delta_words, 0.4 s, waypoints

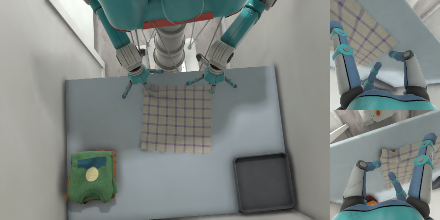R -84 1069 245, 18 95 -25, 54 -30 -78, 27, tips 0 -21 123, 91 0 113, 0 20 123, -96 0 109. L 187 1067 237, -1 94 -33, 6 33 94, 27, tips 0 20 123, 95 0 110, 0 -21 123, -96 0 109. Base. Camera 1932, 0 99 13, 100 0 0

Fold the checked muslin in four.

R right 2 down 2 near 73 tipaway 10 cw 24 tipleft 4t500500501i503500497m500500500r500500500 L left 2 down 2 near 78 tipaway 12 tipright 1 close 1t500500500i502500499m500500501r500500500
